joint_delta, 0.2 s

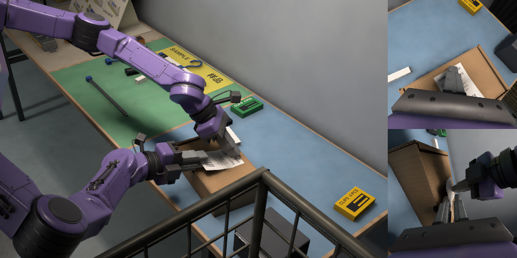R joints 60 44 79 107 -48 64 0, 577 -92 891, 94 25 -24, 23 6 97, 13. L joints 70 3 95 57 34 62 21, 668 -71 885, 53 -24 -81, -42 -91 0, 0. Torso joints 786. Base. Camera 384 -924 1632, 16 78 -60, 98 -20 1

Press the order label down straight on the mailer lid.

R500523494538491519489500 L498496500491503497496500 B500500500
